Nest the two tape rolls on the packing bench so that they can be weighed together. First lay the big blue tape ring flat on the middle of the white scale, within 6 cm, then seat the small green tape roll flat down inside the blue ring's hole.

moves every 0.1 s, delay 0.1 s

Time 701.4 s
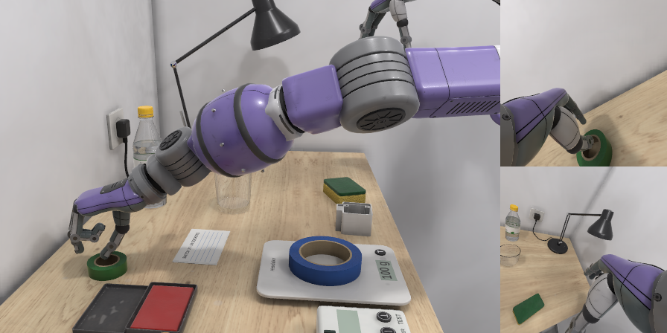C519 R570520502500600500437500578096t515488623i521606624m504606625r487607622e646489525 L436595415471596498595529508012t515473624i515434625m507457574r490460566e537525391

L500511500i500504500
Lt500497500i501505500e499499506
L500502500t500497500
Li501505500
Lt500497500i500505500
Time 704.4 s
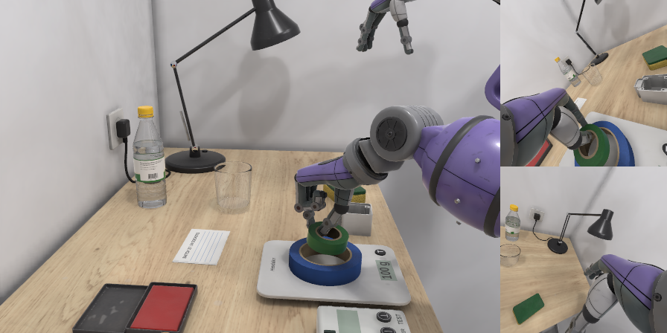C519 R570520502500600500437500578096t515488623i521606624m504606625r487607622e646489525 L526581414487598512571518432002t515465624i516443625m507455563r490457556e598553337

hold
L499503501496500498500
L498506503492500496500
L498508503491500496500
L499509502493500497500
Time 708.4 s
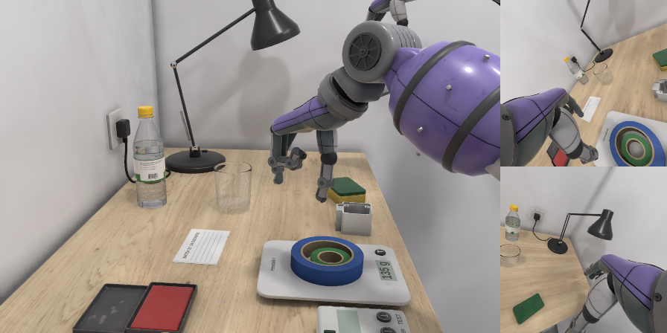C519 R570520502500600500437500578096t515488623i521606624m504606625r487607622e646489525 L517561405492600500572506431042t515492625i515415625m506456574r490460566e584545338

hold
hold
hold
hold
hold
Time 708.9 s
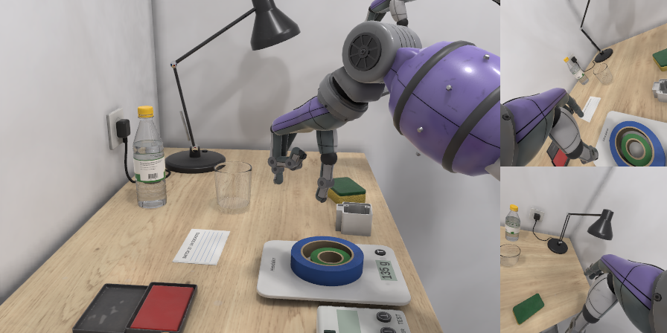C519 R570520502500600500437500578096t515488623i521606624m504606625r487607622e646489525 L517561405492600500572506431042t515492625i515415625m506456574r490460566e584545338

done
